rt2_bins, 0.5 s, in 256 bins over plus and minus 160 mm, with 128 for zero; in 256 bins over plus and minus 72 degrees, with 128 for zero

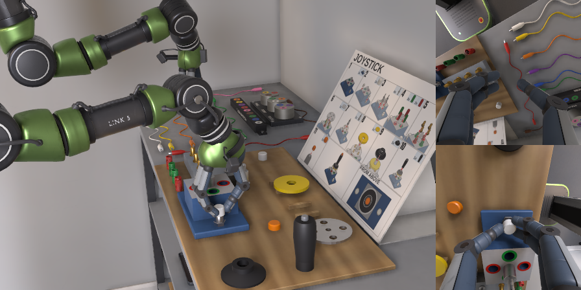R 485 -116 63, -10 -2 -100, -99 -12 10, 12, tips 0 -15 145, 12 13 146, -12 14 146. L 523 310 143, -3 -6 -100, 50 87 -7, 29, tips 0 24 146, 12 -23 146, -12 -23 146. Base. Camera 272 -1111 601, 20 91 -37, 97 -23 -6

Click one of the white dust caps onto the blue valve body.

0 128 128 120 128 128 128 254 128 128 128 128 128 128 128 128 128 128 128 128 128 128 128 195 128 128 128 128 128 128 128 128 128 128 128 128
